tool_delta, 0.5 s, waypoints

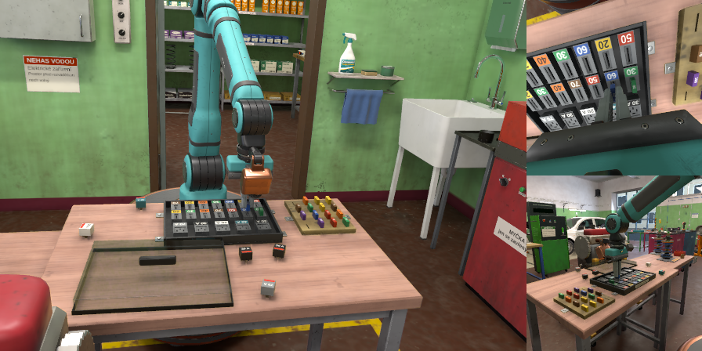R -8 475 1037, 0 100 0, 98 0 21, 7. Camera 532, 2 36 93, 100 -7 0

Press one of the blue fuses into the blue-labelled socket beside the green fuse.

R498500516500500500493
